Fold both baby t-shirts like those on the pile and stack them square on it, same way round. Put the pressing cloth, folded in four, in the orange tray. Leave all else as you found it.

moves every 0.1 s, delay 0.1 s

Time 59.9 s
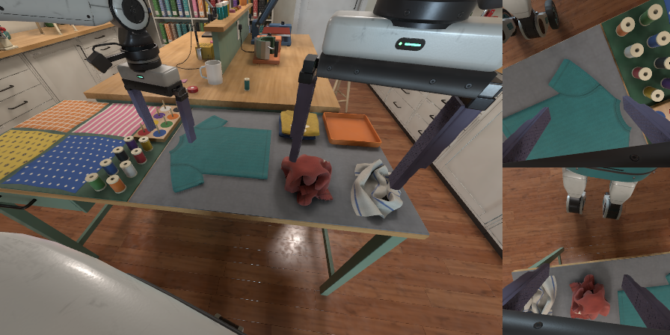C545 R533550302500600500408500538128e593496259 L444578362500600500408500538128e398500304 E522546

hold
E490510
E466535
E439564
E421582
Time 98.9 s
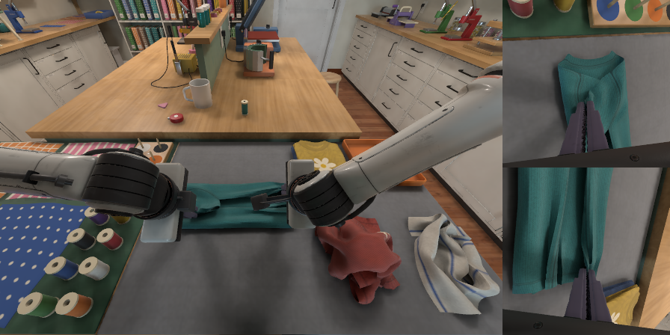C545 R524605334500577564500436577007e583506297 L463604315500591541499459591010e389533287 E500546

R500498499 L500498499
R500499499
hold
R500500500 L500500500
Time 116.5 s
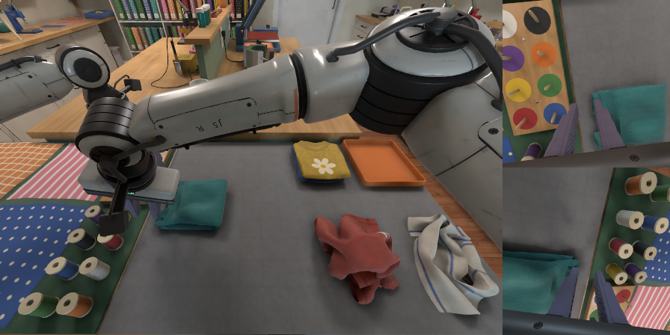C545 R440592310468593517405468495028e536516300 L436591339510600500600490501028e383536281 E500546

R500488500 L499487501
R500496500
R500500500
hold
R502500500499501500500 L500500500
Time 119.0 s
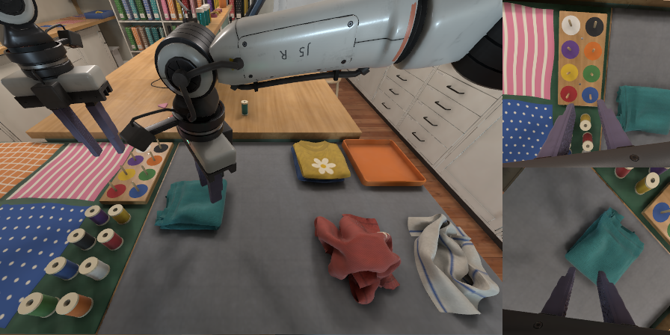C545 R478584317492599508451489587038e557506300 L417572337500600501598500522039e378528275 E500546

R506501503497518498500 L496498496499494500500
R506501503497518499500 L496498496500494500500
R506501503497518499500 L496497496500494500500
R505500503497518499500 L496497496500494500504
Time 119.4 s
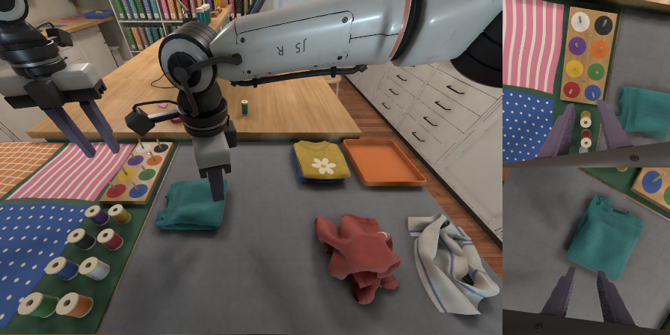C545 R481585319496600505477494597038e556505300 L415571335500600500595500531042e377527274 E500546

R503501503497519499500 L496498496500494500500
R503501502497517499500e496496498 L497498496500495500500
R502501501498510499500 L498499498500497500500
hold
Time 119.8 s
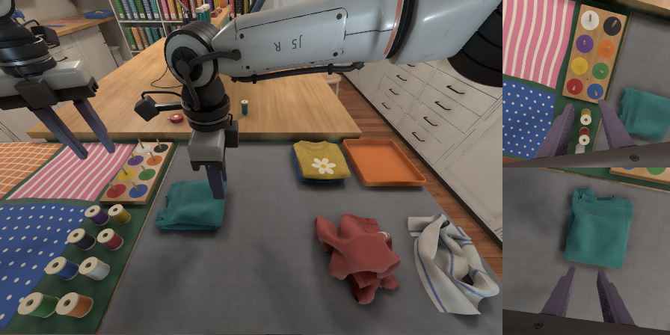C545 R483585320499600501503499600038e555504299 L414570333500600501592500538043e376527272 E500546

R500500500
hold
R500500500500501500500 L500500499500499500500
R501500501499508500500 L499499498500497500500
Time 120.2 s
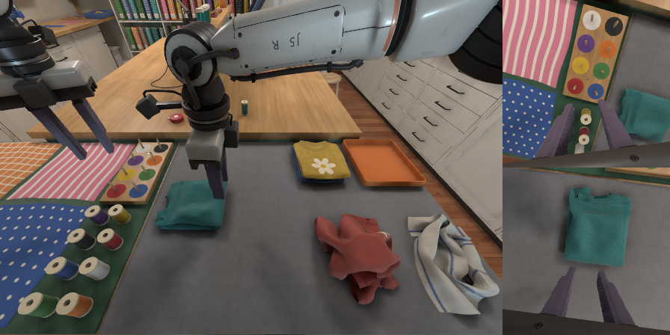C545 R483585320499600501505499600038e555504299 L413570333500600501592500539043e376528272 E500546

R501501502498515499500 L498498497500495500500
R501501502499519499500 L497498496500494500500
R501501502500519500500 L496498495500494500503
R501501503500519500500 L497498495500494500500
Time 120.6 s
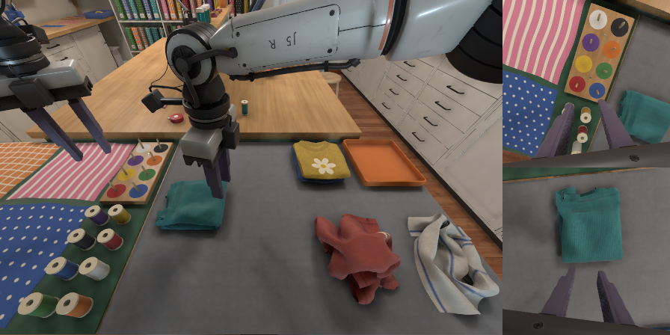C545 R483585321500600500530500595038e554504299 L412569331500600501588500547043e375528271 E500546

R501502503500519500500 L497498496500494500500
R500503503500519500500 L497499496500494500500
R500503502500519500500 L497499495500494500500
R501503502500519500500 L497498495500494500500
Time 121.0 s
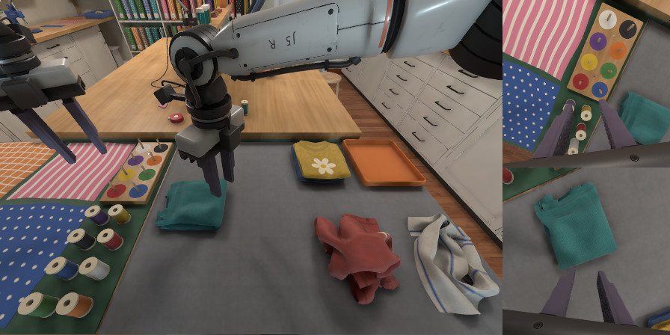C545 R483587322500600500557500582038e553503298 L411569329500600501584500555046e374528269 E500546

R501503502500518500500 L497498496500494500500
R500503502500518500500 L498499496500494500500
R500504502500519500500 L498499495500494500500
R501504502500519500500 L497499495500494500500
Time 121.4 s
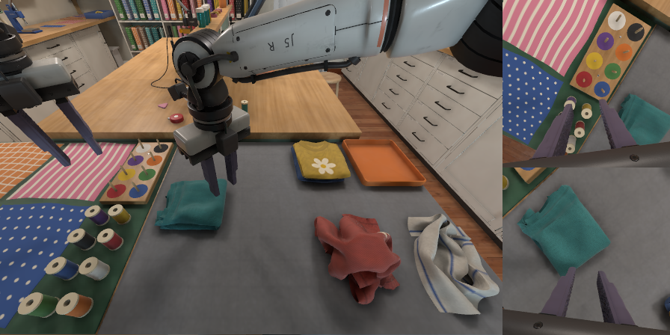C545 R484588323500600500578501563038e552502298 L410568327500600501578500563046e373528267 E500546

R501504502500519500500 L497499495499495500503
R500504501500519500500 L498500495499495500500
R500504501500518500500 L498500495500494500500
R500504501500517500500e495496497 L498499495500494500500
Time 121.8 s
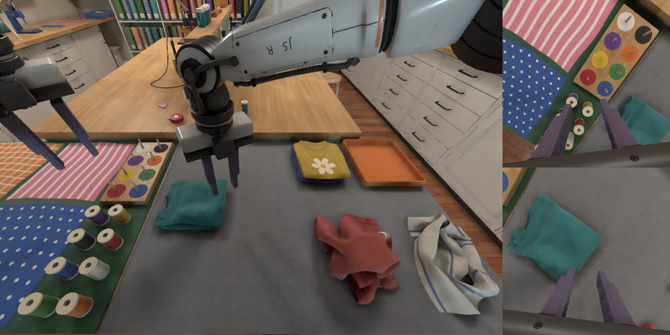C545 R484590324499600500593501538038e551501297 L409568325500600500572500569049e372528265 E500546

R500505501500517500500 L498499495500494500500e498496495
R500504501500516500500 L499500496500495500500e498498496
R500503500500513500500 L499500496500496500500e498499496
R500503500500511500500 L499501497500497500500e498500496
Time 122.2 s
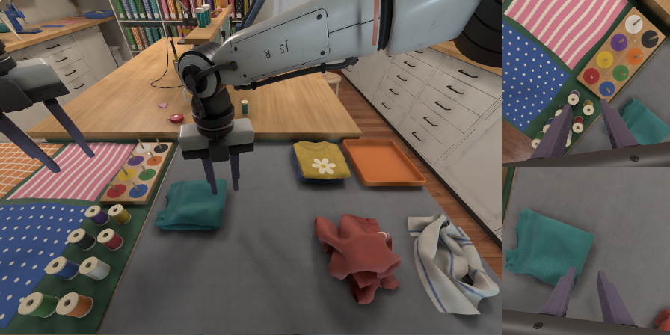C545 R484592324499600500599501515038e550500296 L408568323500600500567500574049e371528264 E500546

R500503500500510500500 L499500497500497500500
R500502500500509500500 L499500498500497500500
R500502500500507500500 L499499498500498500500
L500500499
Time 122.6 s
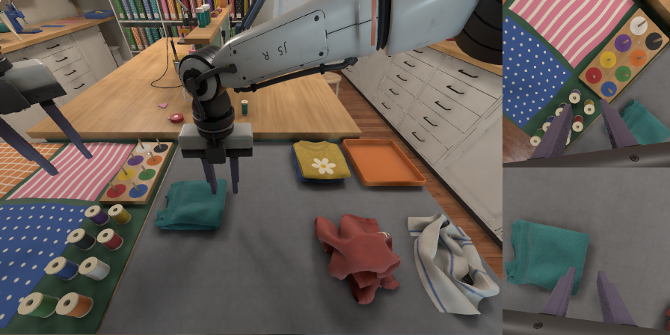C545 R484593324499600500600501501038e549500296 L408568322500600501564500577049e370527262 E500546

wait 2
L500500500
R499501500
R496505500500501499500
R492511499
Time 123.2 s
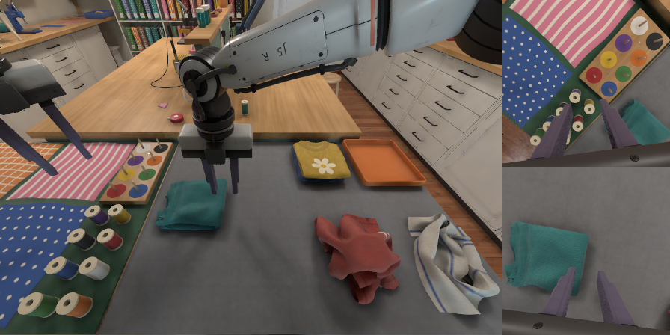C545 R483593324499600500600501501038e548500296 L408568322500600501564500577049e370528263 E500546

R491515499500502500500
R492516500500502500500
R495517500
R497518500500501500500
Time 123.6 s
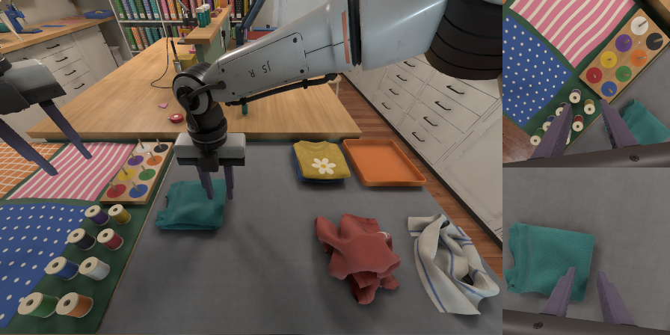C545 R480600324500600499600500498038e543504297 L408568322500600501564500577049e370527263 E500546

R498517500
R499516499
R500509500
R500503500
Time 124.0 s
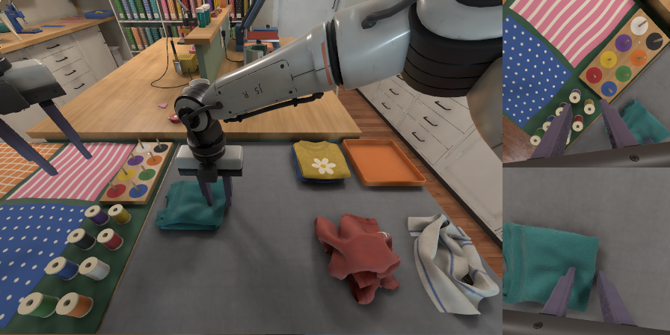C545 R479607324500600499600500497038e542507298 L408568322500600501564500577049e370527262 E500546

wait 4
R500501500
R500502500
hold
R500502500
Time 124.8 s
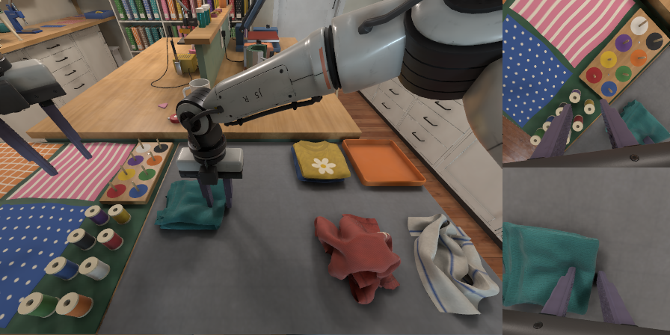C545 R479607324500600500600500498038e542508299 L408568322500600501564500577049e370528263 E500546

hold
R500502500
R500502500
R500502500
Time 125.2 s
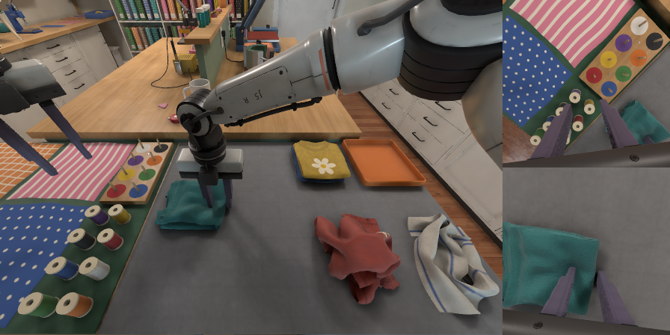C545 R479608324500600500600500498038e542508299 L408568322500600501564500577049e370528263 E500546

R500502500
hold
R500503500
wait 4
R500502499500500499496
R499502500
R498502500500500500492
hold
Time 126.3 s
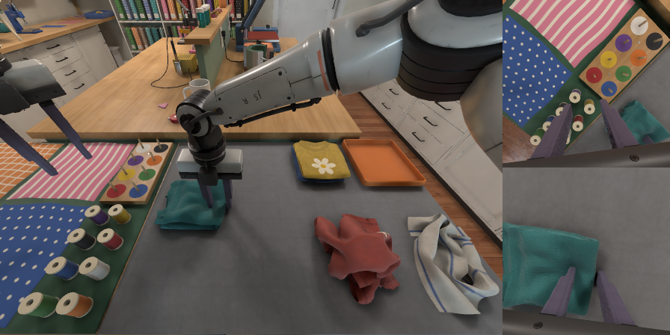C545 R479608324500600500600500497038e542508299 L408568322500600501564500577049e370528263 E500546

R497502500500500500488
R498503500500500499500
R498502500500500499494
R498502500
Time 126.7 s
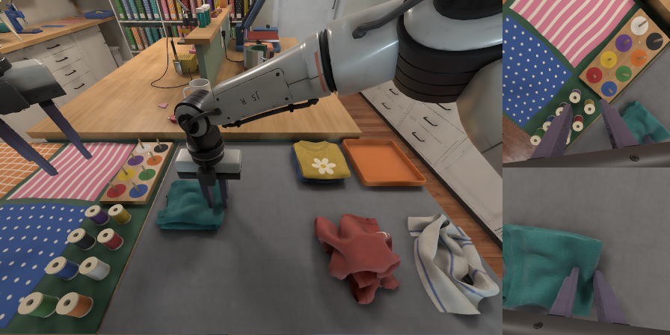C545 R478608324500600500600500497021e541508299 L408568322500600501564500577049e370528263 E500546

R498503499500500499496
R498503500
R499503500500500500496
R498503499
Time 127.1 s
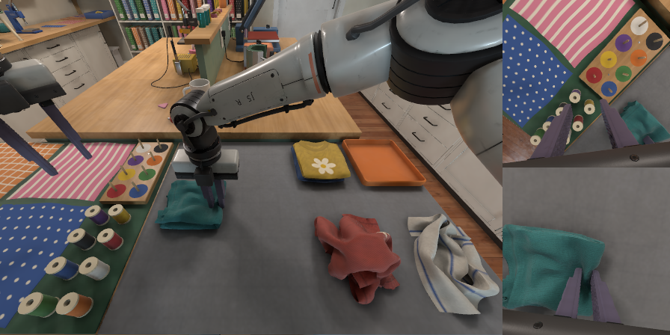C545 R477608324500600500600500497014e540509298 L408568322500600501564500577049e370528263 E500546

R498503500500500500493
R496503500500500499493
R496503500
hold
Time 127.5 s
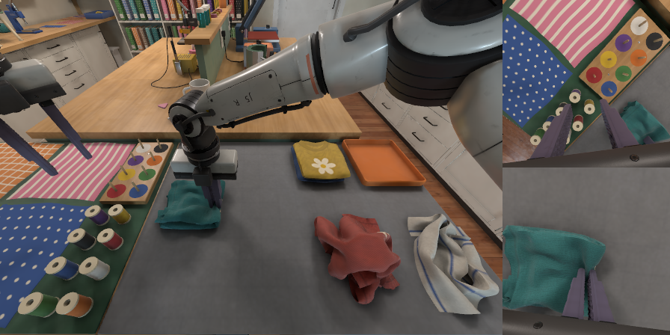C545 R476608324501600500600499497006e538509298 L408568322500600501564500577049e370528263 E500546

R497503499
hold
hold
R498503500499500501500
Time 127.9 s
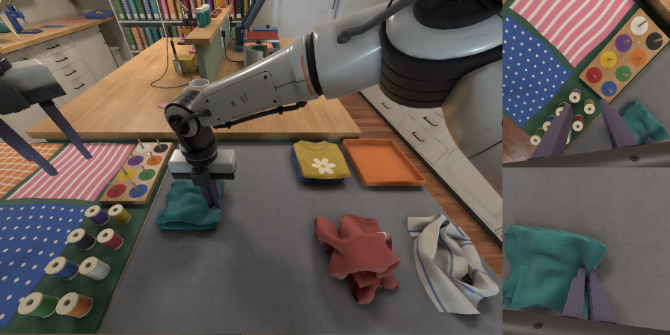C545 R475608324501600500600499497006e538509298 L408568322500600501564500577049e370528263 E500546

hold
hold
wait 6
R499500500500500500500
R498497500
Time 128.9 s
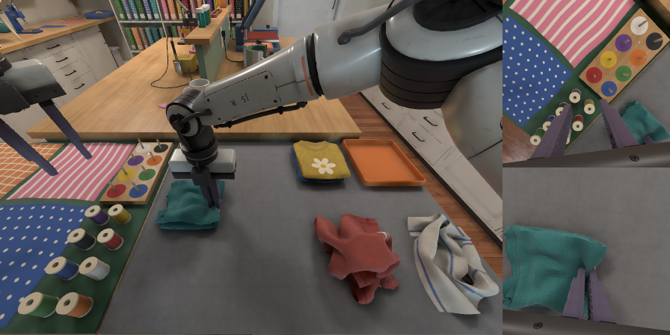C545 R475608324501600500600499497006e538510298 L408568322500600501564500577049e370528263 E500546

R495494499e502502501
R495490499500500501500e505503503
R496486500e504499501
R496483500
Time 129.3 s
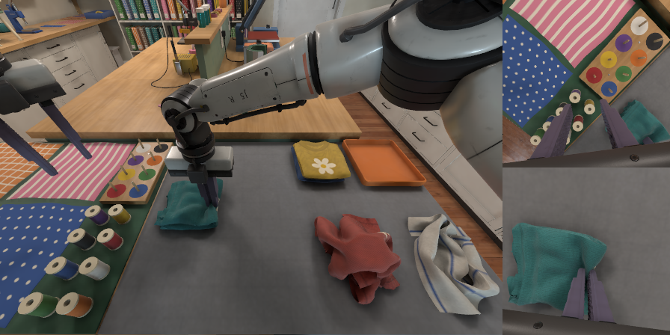C545 R474604324500600499600500497006e539510299 L408568322500600501564500577049e370528262 E500546

R496480500
R497478500500499501500
R499475501
R500472501501499500500
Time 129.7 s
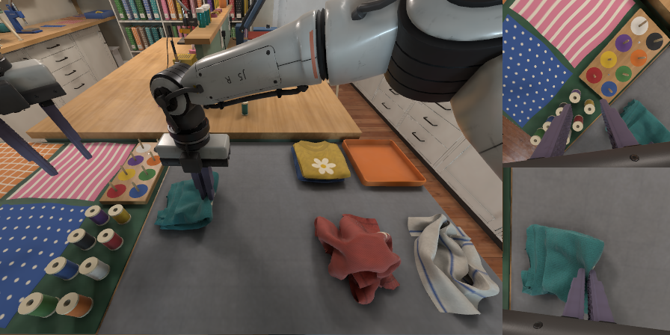C545 R473595324499600500600501498006e540506297 L408568322500600501564500577049e370528262 E500546

R501470501502498500500
R504468501502497500500
R508467502502496500500
R511468504502496500500
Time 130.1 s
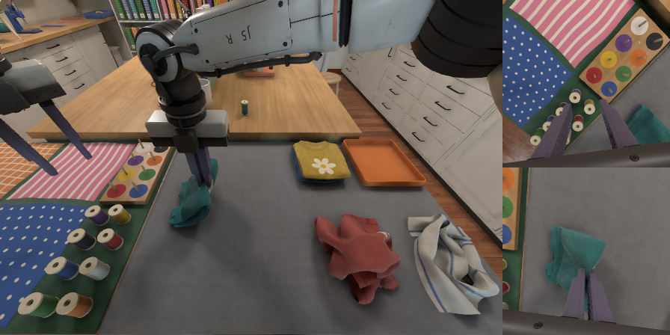C545 R474582324499600503600501502006e543499294 L408568322500600501564500577049e370528263 E500546

R512470504502496499500
R512475505503496499500
R512481505503496500500
R513486505503493499500
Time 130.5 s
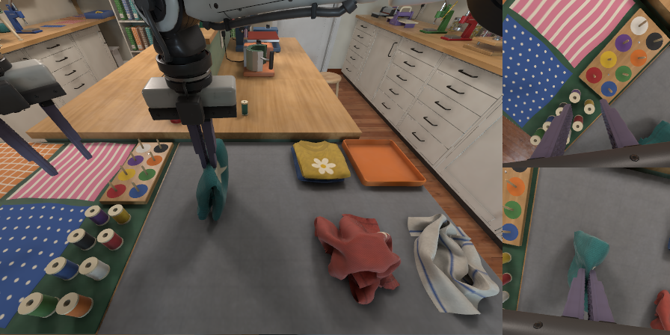C545 R479569326499600507600500508006e549493292 L408568322500600501564500577049e370528263 E500546

R514489506503490498500
R514490507503489498500
R515491507504489498500
R516492507504489497490
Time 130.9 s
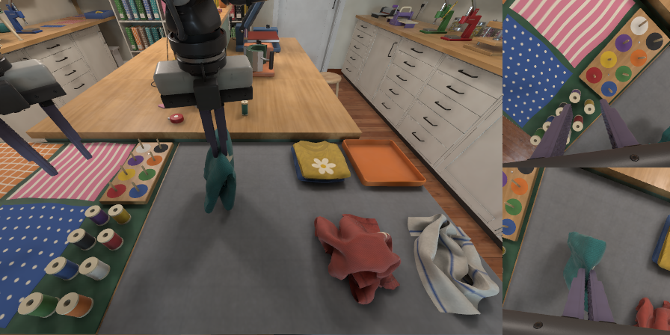C545 R485564329500599511597497522006e555491291 L408568322500600501564500577049e370528262 E500546

R516492508504490497500
R517493509504490498500
R518493509503489498500
R518493509503489498500
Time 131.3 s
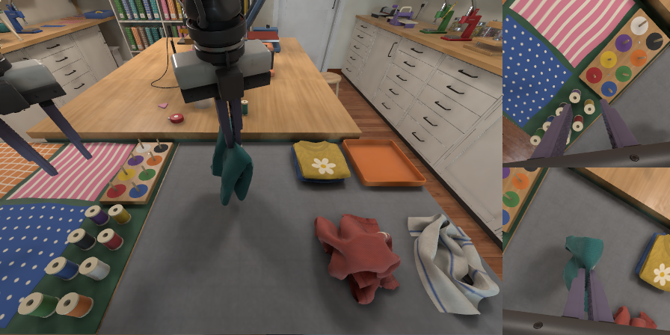C545 R492561332501598518592492537005e561490290 L408568322500600501564500577049e370528262 E500546

R518494509504489498500
R519495510504489498500e517496495
R518496510503490498500
R511498506502494498500
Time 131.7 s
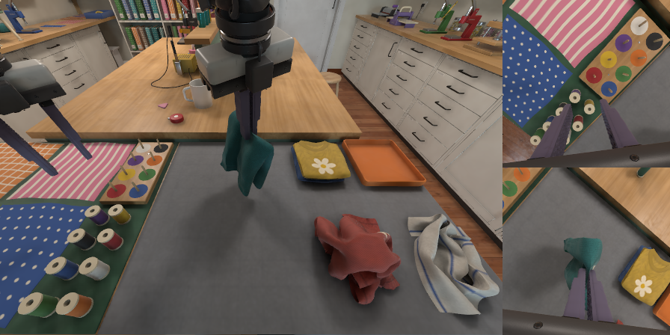C545 R501558337501597523585487552005e569488289 L408568322500600501564500577049e370528262 E500546

hold
hold
hold
hold
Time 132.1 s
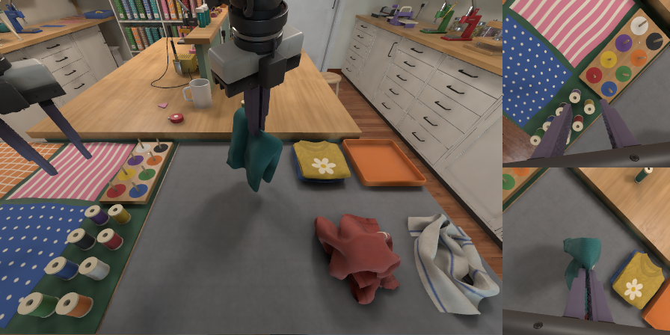C545 R502558338502597525583485554005e569488289 L408568322500600501564500577049e370527263 E500546

R508498505502495500500
R516497509503490499500
R520497510503489498500
R519498510503489497500
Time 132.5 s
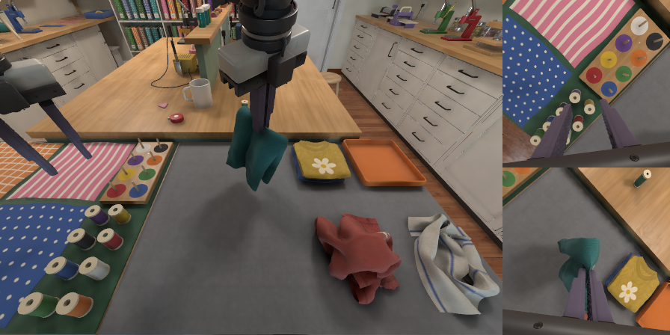C545 R507557340500596527577483561005e575489288 L408567322500600501564500577049e370527263 E500546

R519499511504489497500
R520499511503489497500
R520499511503490496500
R520499511503490495500
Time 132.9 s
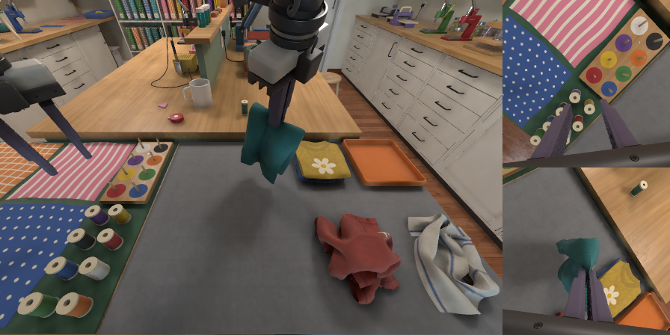C545 R515557345499595532565476572005e583491287 L408568322500600501564500577049e370527263 E500546

R520500511503489495500
R521500512502489495500
R521499512502490496500
R521499512503490496500
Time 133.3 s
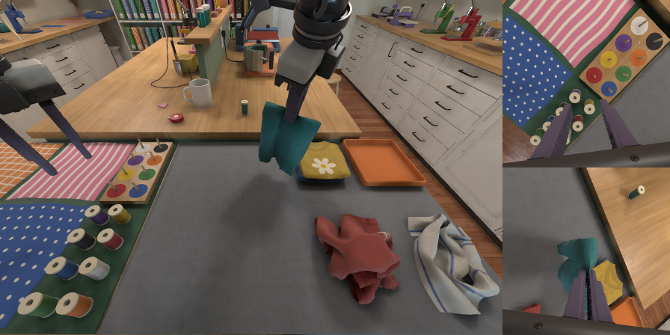C545 R524557350501593536551469580005e589493286 L408568322500600501564500577049e370527262 E500546

R521499512503490495500
R521499513503490495500
R522499513502490495500e513503495
R522500513502489496500e513504495
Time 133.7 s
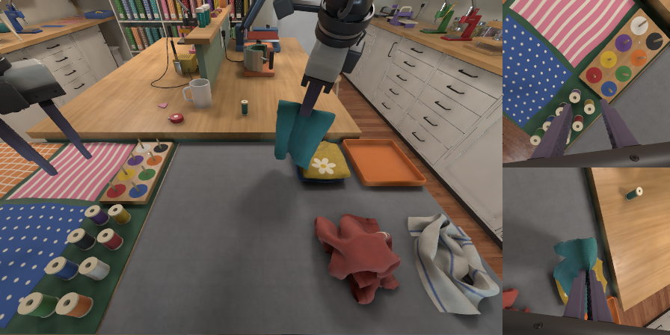C545 R534556356501592540536463586005e595495285 L408568322500600501564500577049e370527262 E500546

R522499513503489496500
R522500514503490495500
R521500513503490495500
R519500512502491496500
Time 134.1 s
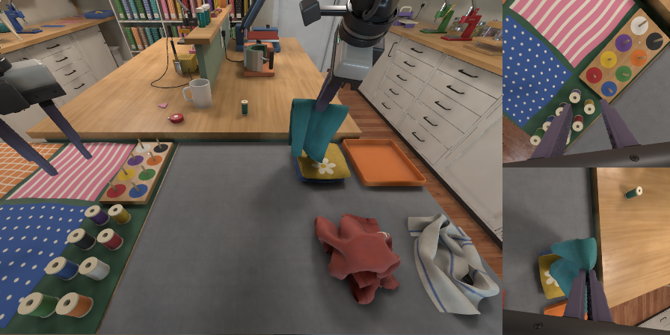C545 R543556361500590543519458589005e601498283 L408568322500600501564500577049e370528262 E500546

R517499511502492497500
R516499510502493497500
R514499509502494497500
R512500508501495497500
